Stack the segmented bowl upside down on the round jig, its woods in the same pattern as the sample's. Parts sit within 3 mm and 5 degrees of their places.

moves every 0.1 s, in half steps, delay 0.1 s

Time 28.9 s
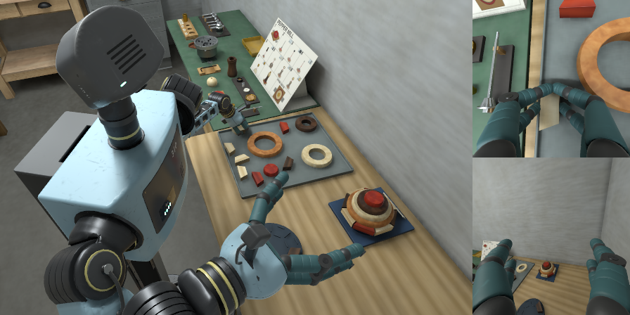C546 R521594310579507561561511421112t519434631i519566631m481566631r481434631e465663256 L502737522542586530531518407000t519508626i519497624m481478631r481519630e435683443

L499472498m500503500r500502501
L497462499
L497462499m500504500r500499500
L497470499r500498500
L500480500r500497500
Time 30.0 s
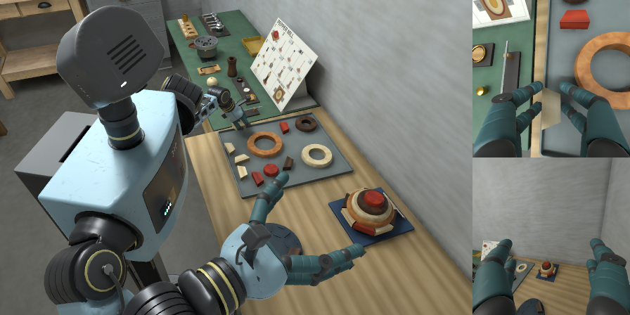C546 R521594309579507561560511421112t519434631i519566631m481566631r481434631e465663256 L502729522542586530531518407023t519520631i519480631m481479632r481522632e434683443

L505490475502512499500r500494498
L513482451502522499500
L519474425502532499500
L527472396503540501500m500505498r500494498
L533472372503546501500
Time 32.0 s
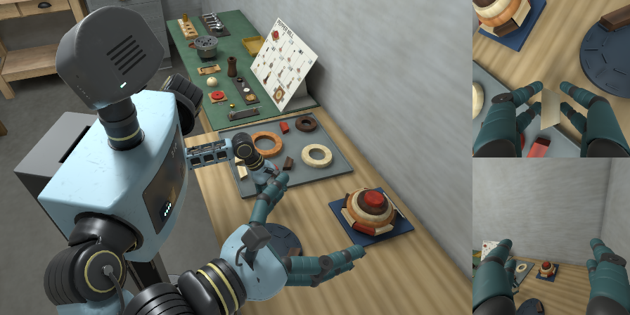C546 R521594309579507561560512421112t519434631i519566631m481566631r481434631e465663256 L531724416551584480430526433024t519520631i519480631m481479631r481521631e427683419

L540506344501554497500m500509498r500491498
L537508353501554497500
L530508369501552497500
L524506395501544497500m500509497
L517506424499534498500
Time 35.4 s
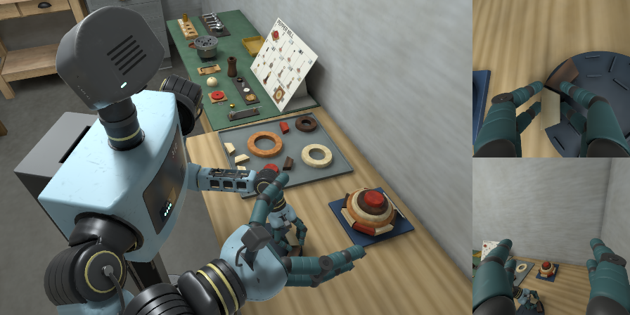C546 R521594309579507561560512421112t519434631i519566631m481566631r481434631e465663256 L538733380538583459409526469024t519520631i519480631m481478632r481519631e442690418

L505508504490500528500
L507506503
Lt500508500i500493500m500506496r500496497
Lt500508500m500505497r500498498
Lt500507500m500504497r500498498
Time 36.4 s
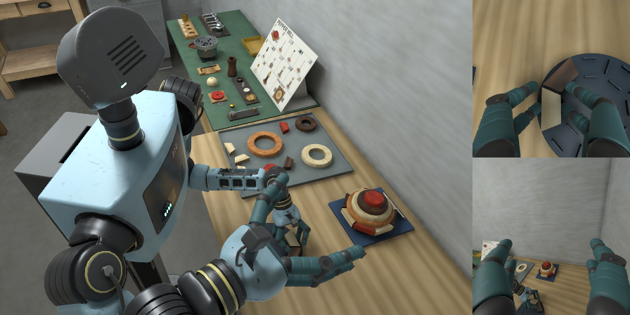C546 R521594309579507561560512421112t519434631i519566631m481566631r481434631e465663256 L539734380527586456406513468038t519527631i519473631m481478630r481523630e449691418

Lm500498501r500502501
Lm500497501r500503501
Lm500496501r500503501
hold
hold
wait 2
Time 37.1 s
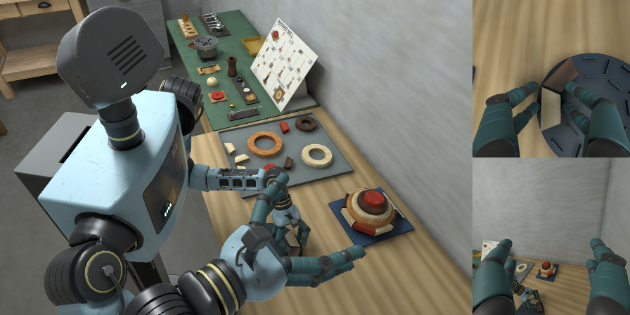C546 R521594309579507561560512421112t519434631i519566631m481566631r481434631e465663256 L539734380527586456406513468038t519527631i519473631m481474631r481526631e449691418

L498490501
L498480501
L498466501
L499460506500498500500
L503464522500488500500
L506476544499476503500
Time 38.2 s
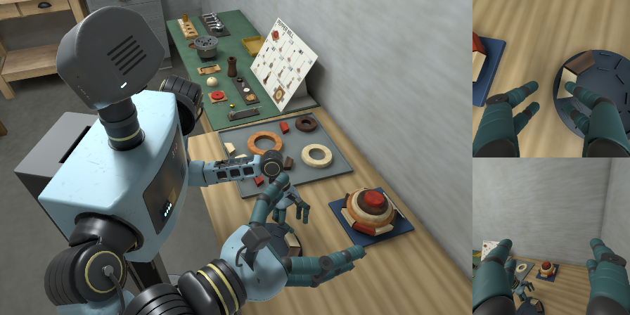C546 R521594309579507561561512421112t519434631i519566631m481566631r481434631e465663256 L541726396536586464418511444038t519527631i519473631m481473631r481526631e446690417

L483498648499438506500
L475500649500438507500
L465500649500438507500
L453500646499438506500e470492506
L444502643499438506500e460488519
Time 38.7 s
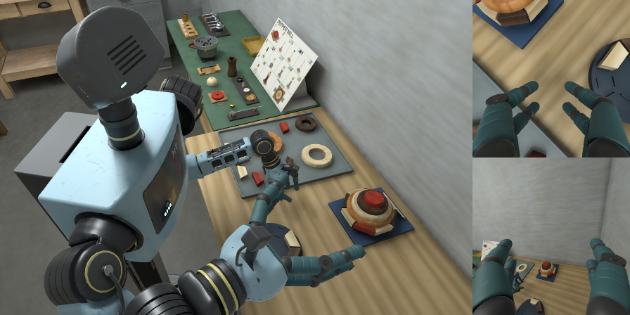C546 R521594309579507561561512421112t519434631i519566631m481566631r481434631e465663256 L537725429544588482453506412038t519527631i519473631m481473631r481526631e440689417

L435502640501438504500e458486516
L427504635499438503500
L417506628498438504500
L411506622498438504500e456480506
L405506614496436505500e455478504
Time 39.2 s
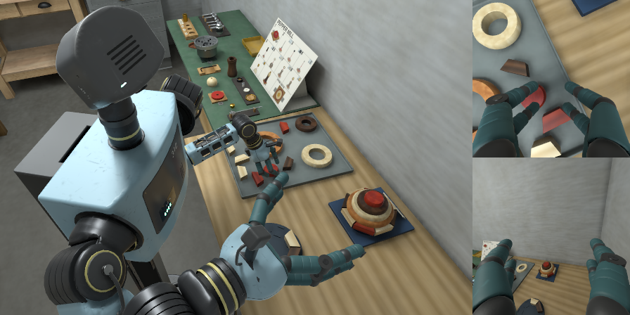C546 R521594309579507561561511421112t519434631i519566631m481566631r481434631e465663256 L525726454546589499490504401038t519527631i519473631m481473631r481526631e433686419

L404508605496438505500e451476509
L412508588497442502500e456476506
L424508570497450502500e467482501
L444506549498462501500
L462504533498474501500
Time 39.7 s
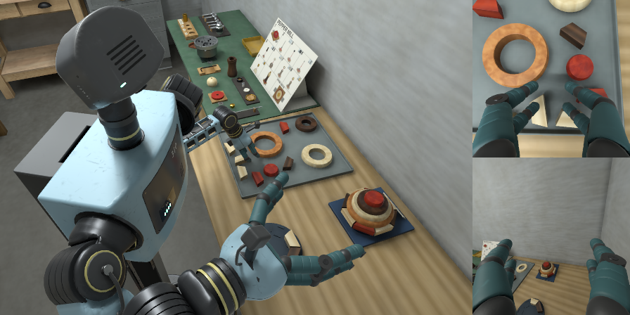C546 R521594309579507561561511421112t519434631i519566631m481566631r481434631e465663256 L507727475541590514531501405038t519527631i519473631m481473631r481526631e424682420

L478502517500484500500
hold
hold
L498500501
hold
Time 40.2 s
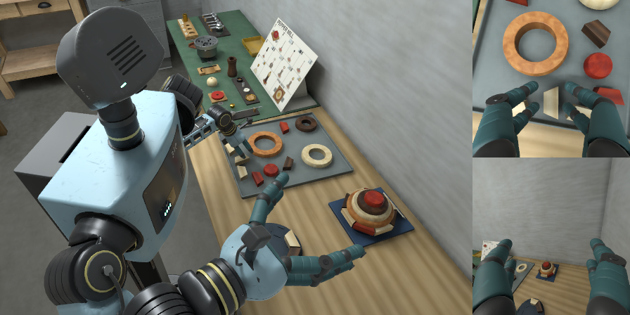C546 R521594309579507561560511421112t519434631i519566631m481566631r481434631e465663256 L502728479538590519543500410038t519527631i519473631m481473631r481526631e423681418

hold
L501516502498502501500
L501532502
L501542502
L499542503e496498508
L498532501e488494515
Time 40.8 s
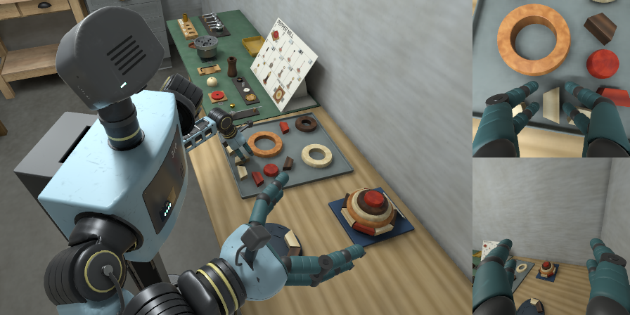C546 R521594309579507561561512421112t519434631i519566631m481566631r481434631e465663256 L502733479538591517542500409038t519527631i519473631m481473631r481526631e424682419

L498522501e486490519
Le490492514
L498506501
hold
Lt500495500i500505500m500504500r500496500
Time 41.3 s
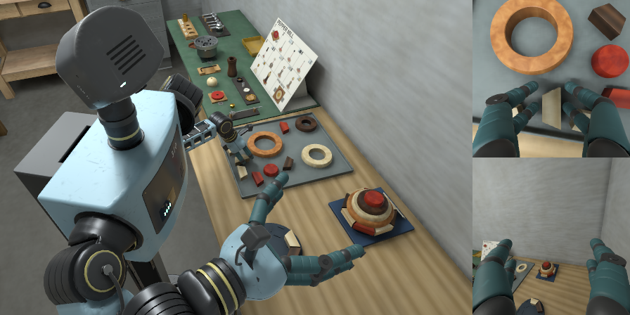C546 R521594309579507561560511421112t519434631i519566631m481566631r481434631e465663256 L502736479538591518542500409038t519527631i519473631m481473631r481526631e422680421

hold
Lt500495500i500505500m500504500r500496500
Lt500499500i500501500m500501500r500499500
Lt500491497i500514496m500514496r500486496
Lt500482493i500527488m500528488r500472488
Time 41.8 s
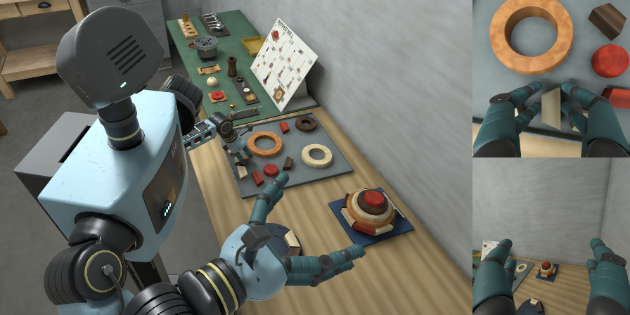C546 R521594309579507561560511421112t519434631i519566631m481566631r481434631e465663256 L502736479538591518542500409027t519522631i519478631m481477631r481522631e422680421

Lt500477489i500535481m500536481r500464481
Lt500507503i500490504m500500501r500500501
hold
hold
L498502501
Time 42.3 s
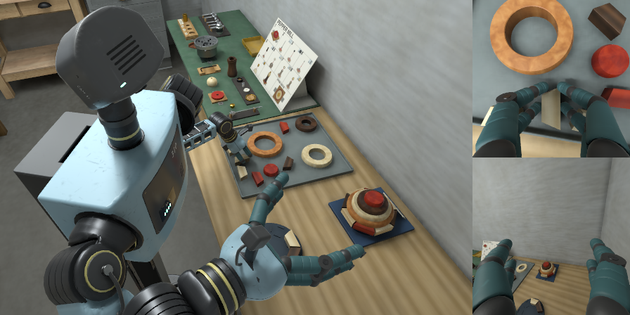C546 R521594309579507561560511421112t519434631i519566631m481566631r481434631e465663256 L502736479538591518542500409020t519519631i519483631m481478631r481522631e422680421

Lm500502500
L498500501m500503500r500498500
L500494500
L498486501r500497499
L498472501m500503499
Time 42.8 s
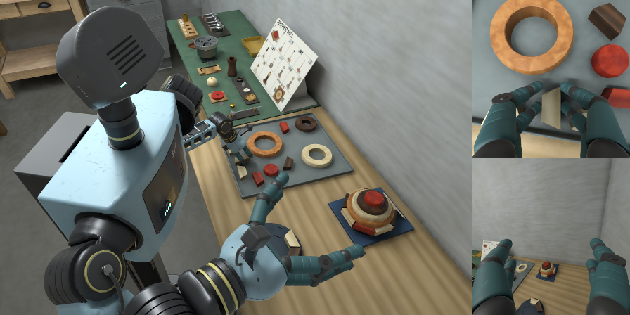C546 R521594309579507561560512421112t519434631i519566631m481566631r481434631e465663256 L502736479538591517542500409024t519520631i519480631m481478632r481522632e422680421

L498462501m500504499r500496499
L500464500
L500470500
Lm500504498r500496499
L498490501
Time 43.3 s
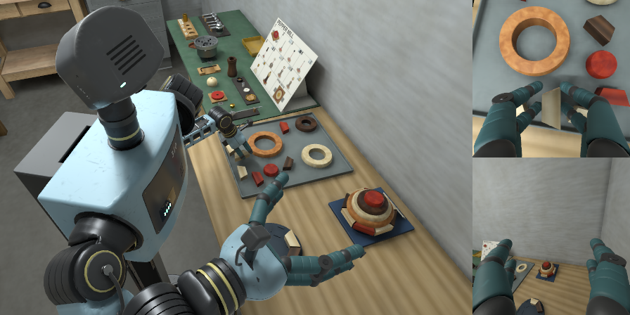C546 R521594309579507561560511421112t519434631i519566631m481566631r481434631e465663256 L502730479538591518542500409024t519520631i519480631m481479632r481522631e421680422

Lm500504498r500495499
Lm500505499
Lm500505499
Lr500495499
L503492498r500494499
L512478497
L528454491r500494498
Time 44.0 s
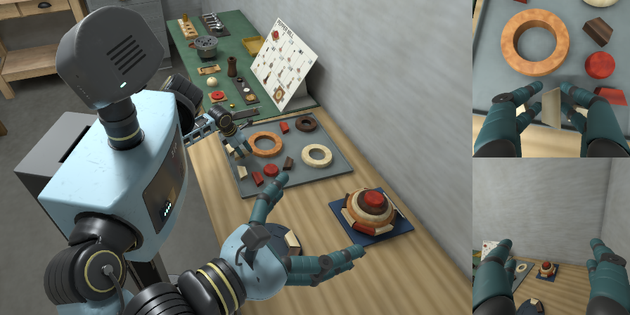C546 R521594309579507561560511421112t519434631i519566631m481566631r481434631e465663256 L502729479538591518542500409024t519520631i519480631m481479631r481521632e421680422

L544430487500502500500m500506499
L563410479r500494498
L580394473497502499500
L593390467496502498500m500507498e585532570
L603390460496502498500r500494498e606530576
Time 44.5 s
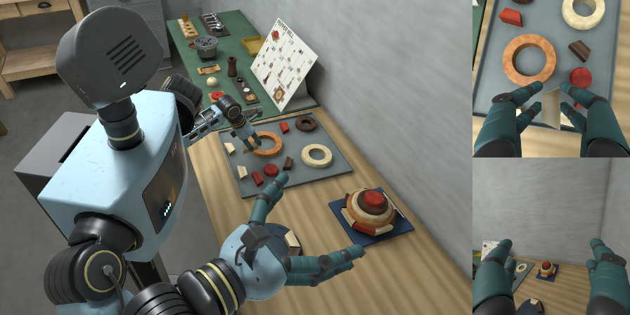C546 R521594309579507561560511421112t519434631i519566631m481566631r481434631e465663256 L512715476538591517541500409024t519520631i519480631m481478632r481521631e428683428

L610400453496502498500e622524575
L616410444496502498500m500507498
L621426433496504498500
L625444424496504498500m500508498r500493498
L623462413496504498500
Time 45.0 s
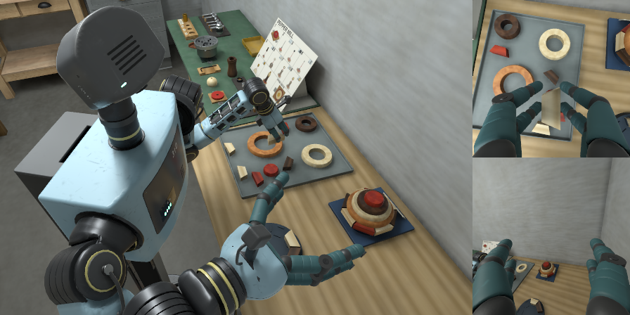C546 R522594309579507561560511421112t519434631i519566631m481566631r481434631e465663256 L538694464539591514540497408024t519520631i519480631m481479631r481521631e458688443

L616480401493504497500e615492496
L606492386
L593498373493504497500
L573504360494504494500m500508497
L552510350492506496500r500492498
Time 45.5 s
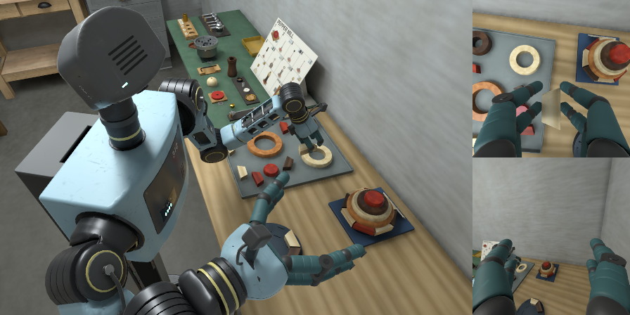C546 R522594309579507561560512421112t519434631i519566631m481566631r481434631e465663256 L559691445540591511539494408024t519520631i519480631m481479631r481521631e476687441

L524518345492506496500
L498528342492506496500m500508498e499512438
L476536345e477514441
L456544351493504497500m500509498e462516446
L442552359493504497500e447518449
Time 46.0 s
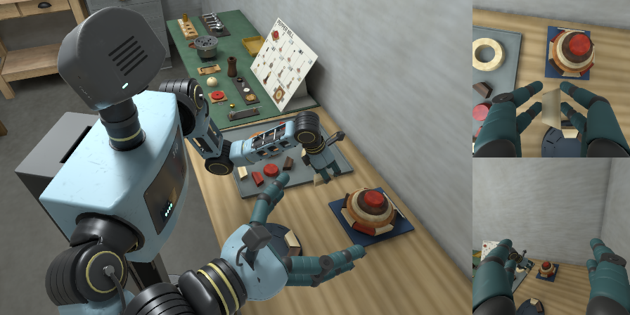C546 R522594309579507561560512421112t519434631i519566631m481566631r481434631e465663256 L565695414542591507536490407024t519520631i519480631m481479631r481521631e481688429

L430558366493504497500e437516456
L422562372494504499500r500491498e431514462
L416566378493504500500e428510468
L412572386493504500500e427508474
L409578392494504499500e426504480
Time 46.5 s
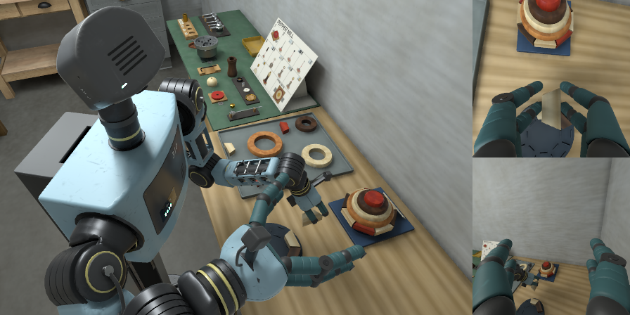C546 R521594309579507561560512421112t519434631i519566631m481566631r481434631e465663256 L550708384543590503534486407024t519520631i519480631m481479631r481521631e466692419

L413576402494504499500e432500485
L420572416r500490497e442498488
L435560435494502499500
L454548456496502501500
L471530474
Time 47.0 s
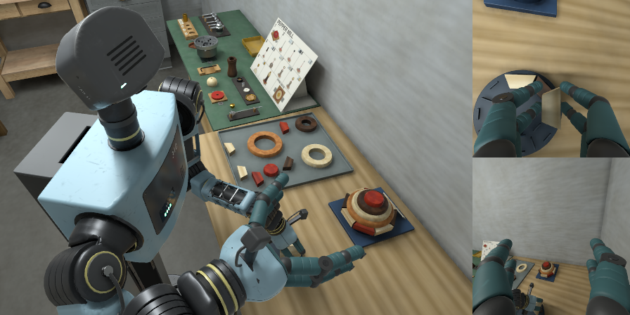C546 R521594309579507561560512421112t519434631i519566631m481566631r481434631e465663256 L535722366544590500532484407024t519520631i519480631m481479631r481521631e456692416

L485516488m500510497
hold
hold
hold
Lr500489497
Lr500489496
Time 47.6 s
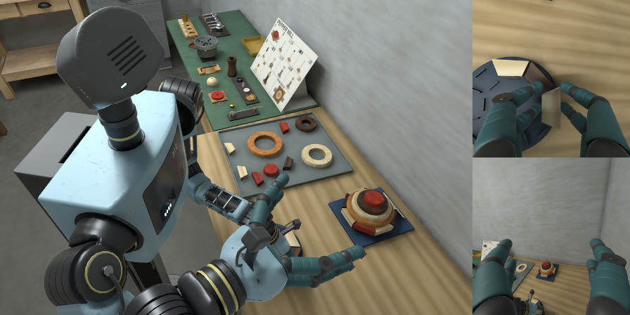C546 R521594309579507561560512421112t519434631i519566631m481566631r481434631e465663256 L531726363544590498531483407024t519520631i519480631m481479631r481521631e453691416

hold
hold
hold
L497514502
L496526501500502500500m500511497
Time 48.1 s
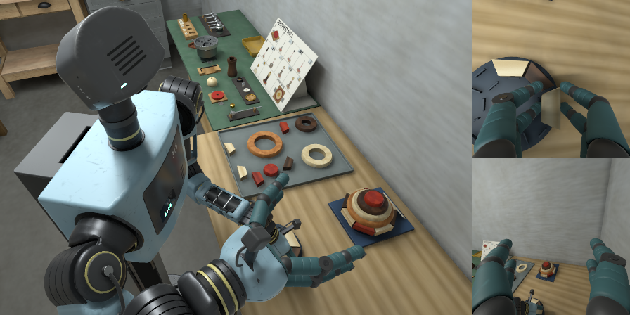C546 R521594309579507561560512421112t519434631i519566631m481566631r481434631e465663256 L531726363544590498531483407024t519520631i519480631m481479631r481521631e453691416

L496534501
L497530502
L498522504
L498516504m500511496r500489497
L497510507503500501500
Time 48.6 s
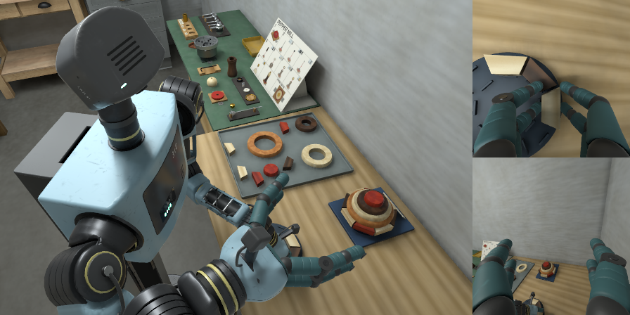C546 R521594309579507561560512421112t519434631i519566631m481566631r481434631e465663256 L531732363544590498531483406024t519520631i519480631m481479631r481521631e452691417

L496506508507500503500
L498506504519500507500
L501506497527500508500e535500467
L501506494524500508500m500511497
L502504496t500506500i500493499m500505497r500495497
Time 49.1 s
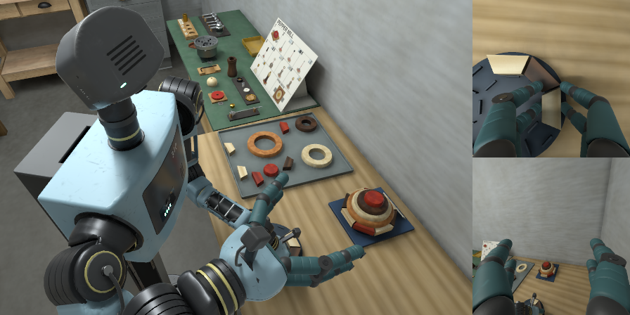C546 R521594309579507561560512421112t519434631i519566631m481566631r481434631e465663256 L531733363541591507531494405024t519520631i519480631m481480631r481521631e455691414

Lt500507500i500492499m500503497r500496497
Li500492500m500502498r500497498
Li500493500m500501499r500498498
Lm500500499r500499499
Li500499500m500499500r500500499
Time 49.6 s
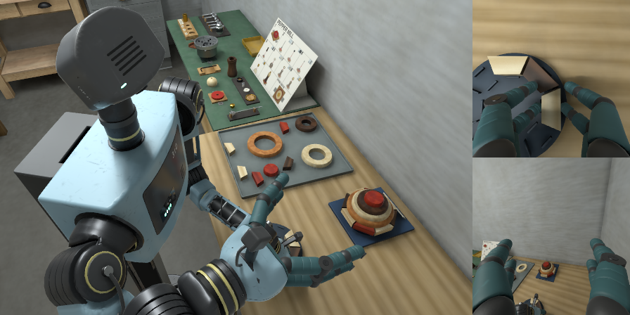C546 R521594309579507561560512421112t519434631i519566631m481566631r481434631e465663256 L531734363539591511531498405040t519527631i519470631m481478630r481522629e457691412

Li500502500r500501500
L498498501m500499501r500502501
Lm500498501r500503501
Lm500497501r500504501
Lm500497501
hold
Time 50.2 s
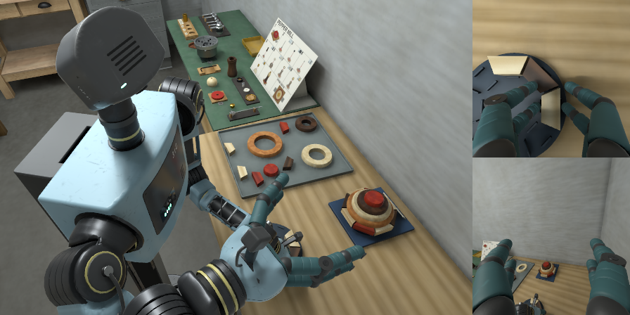C546 R521594309579507561561512421112t519434631i519566631m481566631r481434631e465663256 L531734362539591511531498405039t519527631i519472631m481474631r481526630e457691412

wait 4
L499490503
L499480503
L498468501
L499460506500498500500
L502466532500490500500
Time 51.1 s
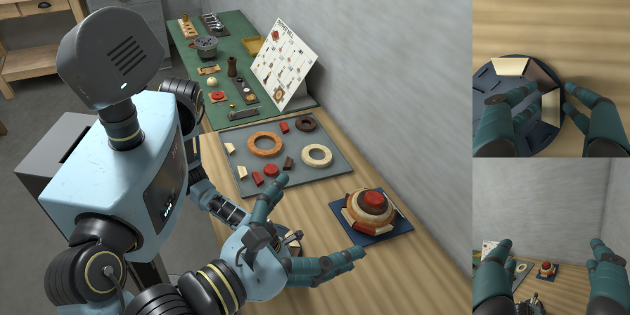C546 R521594309579507561561512421112t519434631i519566631m481566631r481434631e465663256 L531731362539591511531498405039t519527631i519472631m481473631r481526630e457691411

L504476564502480499500e481500508
L508486605502468499500e465500516
L512490636503460498500
L514492654502458496500
L516494660503458498500e464496522
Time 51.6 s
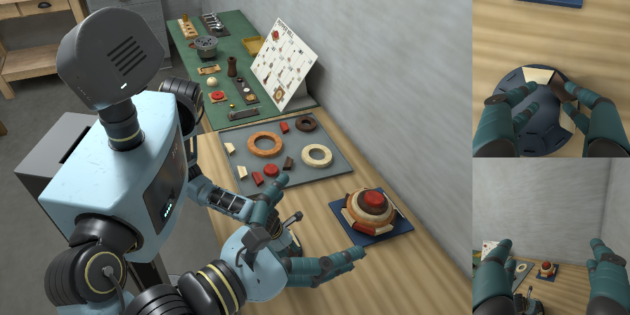C546 R521594309579507561561512421112t519434631i519566631m481566631r481434631e465663256 L532726376538591517545498411039t519527631i519472631m481473631r481526630e453691414

L515494663503460498500e469496518
L515496663503462498500e477496520
L515498663505464497500e491500530
L515498663505464497500e501500533
L516498665506464498500e509502535
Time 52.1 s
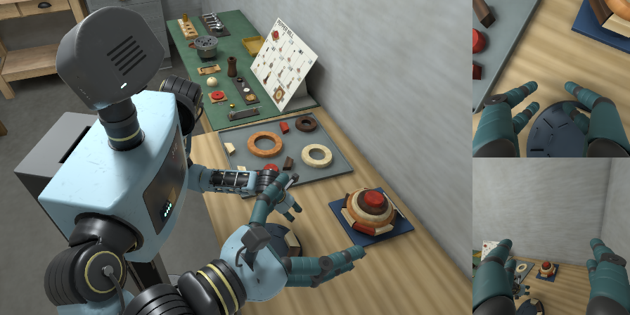C546 R521594309579507561561512421112t519434631i519566631m481566631r481434631e465663256 L536725409533590528567498426039t519527631i519472631m481473631r481526630e447691419

L515498663504464499500e516502535
L515500663504466499500e522502536
L515500663503466498500e527502537
L515500663503466498500e534500540
L515500663503466498500e542500542
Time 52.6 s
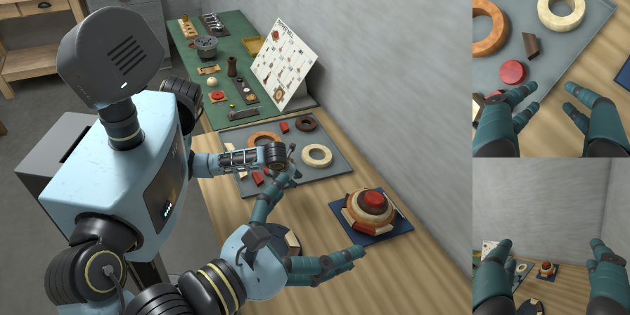C546 R521594309579507561561512421112t519434631i519566631m481566631r481434631e465663256 L539725446525589538585499447039t519527631i519472631m481473631r481526630e451691428

L515498663504466499500e549498544
L515500663504464499500e554496545
L515500663504464499500e559490549
L514502661503464498500e565486550
L514502661503464498500e570480554
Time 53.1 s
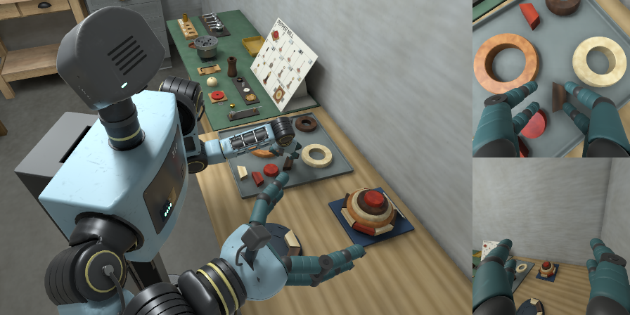C546 R521594309579507561561512421112t519434631i519566631m481566631r481434631e465663256 L542726476516589544594500466039t519527631i519472631m481473631r481526630e460691436

L514502661504462499500e577474557
L514502661504460499500e583466560
L514504659504458499500e590454563
L513504645504460499500e588448559
L511504625504462499500e582442554
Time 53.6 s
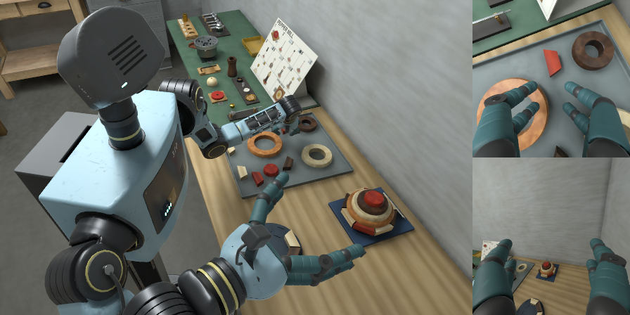C546 R521594309579507561560511421112t519434631i519566631m481566631r481434631e465663256 L545727509503588548600500493039t519527631i519472631m481473631r481526630e476685447

L507502594504470499500
L504500567504478499500
L501498538503486498500
hold
L498498504502498499500
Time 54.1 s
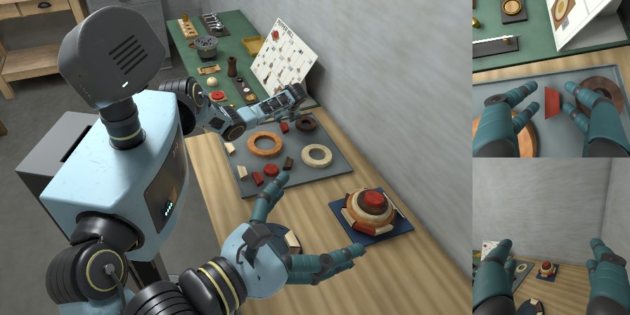C546 R522594310579507561560511421112t519434631i519566631m481566631r481434631e465663256 L547727528493587549599500514039t519527631i519472631m481473631r481526630e489675456

hold
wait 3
L498498497
hold
hold
hold
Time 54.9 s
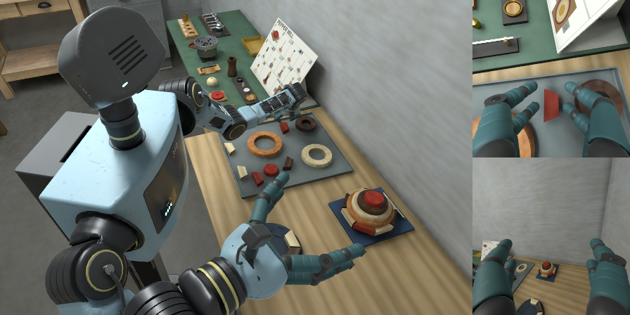C546 R522594310579507561560511421112t519434631i519566631m481566631r481434631e465663256 L547727529493586550599500515039t519527631i519472631m481473631r481526630e489675456

L499514496
L499530496
L499540496
L499540498499498498500
L499532498
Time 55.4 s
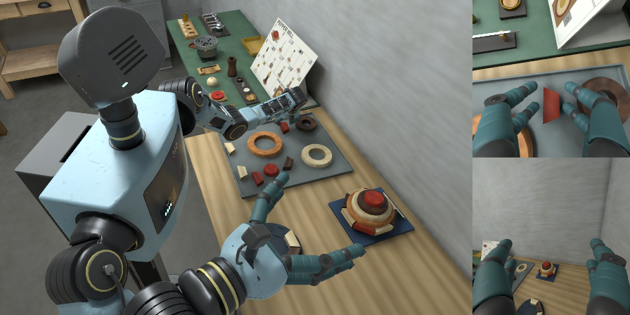C546 R522594310579507561560511421112t519434631i519566631m481566631r481434631e465663256 L547733528493586550599500515039t519527631i519472631m481473631r481526630e490674456

L499522498t500495500i500504500m500505500r500496500
L497512499500500500500
L497506499t500495500i500504500m500505500
Lt500497500i500504501m500503500r500496501
Li500504501
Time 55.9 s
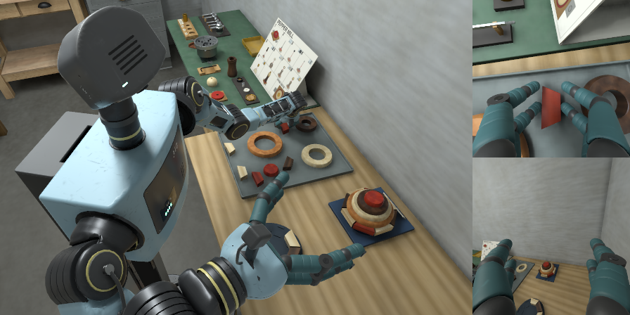C546 R521594310579507561560511421112t519434631i519566631m481566631r481434631e465663256 L547736528492587549599500515029t519521631i519477631m481478631r481523631e491674456

Lt500497499i500504499m500505498r500496499
Lt500492497i500512495m500515495r500487495
L497492499t500500501i500501500m500501500r500498500
L497482499t500503501
L499470498
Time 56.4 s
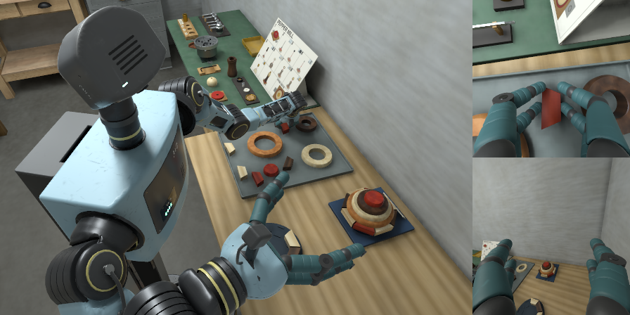C546 R522594310579507561560511421112t519434631i519566631m481566631r481434631e465663256 L547736528492587549599500515018t519518630i519483629m481479631r481522631e491674456

L498460497m500502500r500497500
L496462498
L497468499m500503500r500497499
Lr500497499
Lm500504499
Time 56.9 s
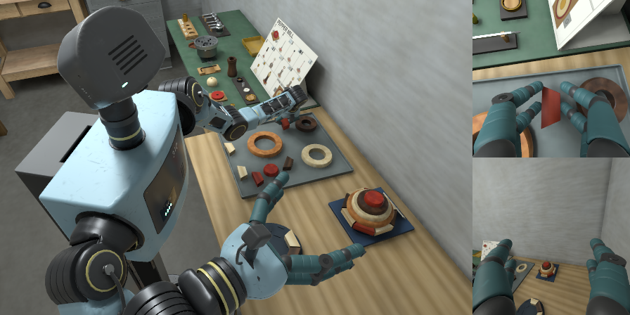C546 R521594310579507561560511421112t519434631i519566631m481566631r481434631e465663256 L547729528493587549599500515024t519521631i519480631m481478632r481521632e490675456

Lr500496499
hold
Lm500504499
hold
L497494492500504500500m500505498r500496498
L495490482500512500500r500495498
L494484463499524503500
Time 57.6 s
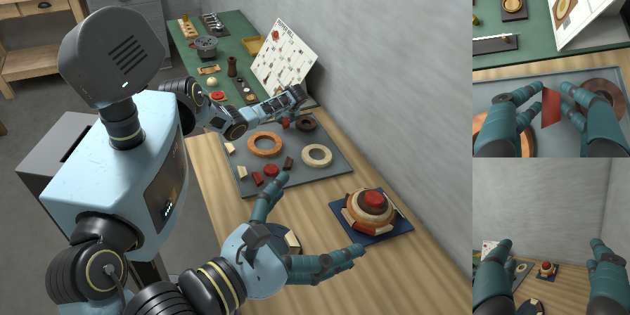C546 R522594310579507561560511421112t519434631i519566631m481566631r481434631e465663256 L547729528493587549599500514024t519521631i519480631m481479631r481522631e489676455

L493478442499536503500m500505499
L491474417501548504500e425544473
L487474394501558504500e410546469
L483478374501564504500m500506499r500494499e400542466
L482484358501568504500e399534464
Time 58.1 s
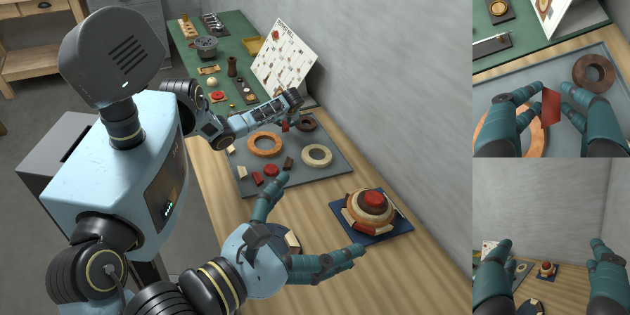C546 R522594310579507561561511421112t519434631i519566631m481566631r481434631e465663256 L547725516504586550599502489024t519521631i519480631m481479631r481521631e478683451

L481490349502570506500e401526463
L480494340502570506500m500506498e403518466
L479498336502570506500e408510470
L480500333501568504500m500507498e416502475
L479502331501568504500r500493498e422496480
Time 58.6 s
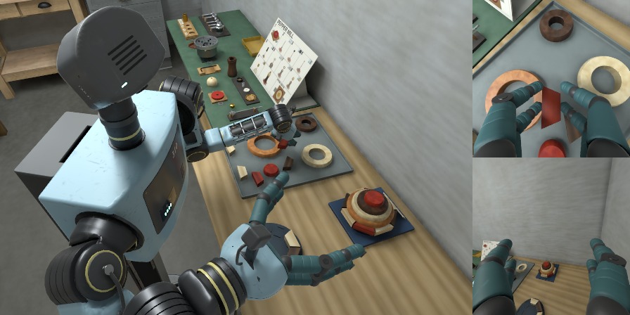C546 R522594309579507561561512421112t519434631i519566631m481566631r481434631e465663256 L543722482526586544580507440024t519521631i519480631m481479631r481521631e453688442

L479502331501568504500e432492485
L476502331502568503500e441490491
L476502331502568503500e452490496
L477504332502568503500m500507498e462490501
L477506332502568503500r500492498e474490505
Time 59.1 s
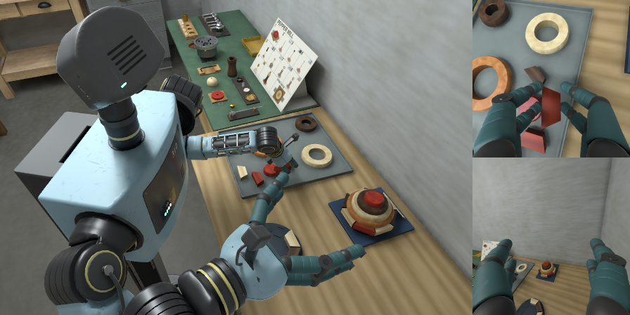C546 R521594309579507561561512421112t519434631i519566631m481566631r481434631e465663256 L540723447542586530543511410024t519521631i519480631m481479631r481521631e441686440

L477506335503570501500e484492508
L474506339503570501500e495494511
L473506345503570501500m500508498e506498513
L476508352503572501500
L477508369503568501500
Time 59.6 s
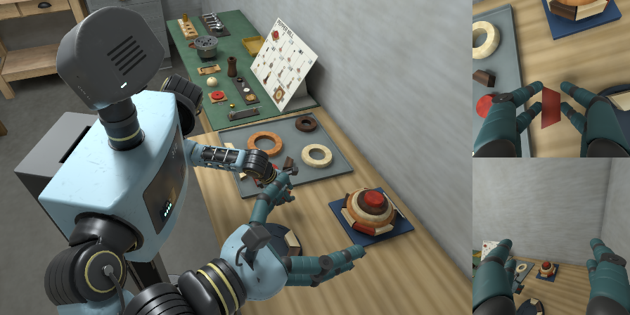C546 R521594309579507561560512421112t519434631i519566631m481566631r481434631e465663256 L535724413551586511496514401024t519521631i519480631m481479631r481521631e440686442

L481508388503562501500
L482508416502550499500r500491497
L487506441500538500500
L491504465500524500500
Lm500509497
